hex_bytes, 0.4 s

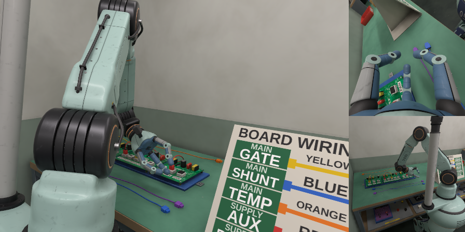R -25 301 722, 64 51 -58, -60 80 3, 32, tips 0 -24 146, 21 12 146, -21 12 147. Base. Camera 401, 0 19 98, 100 -1 0

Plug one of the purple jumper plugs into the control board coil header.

79E93F8C2928670B51C5D800800800800800800800800800800800800
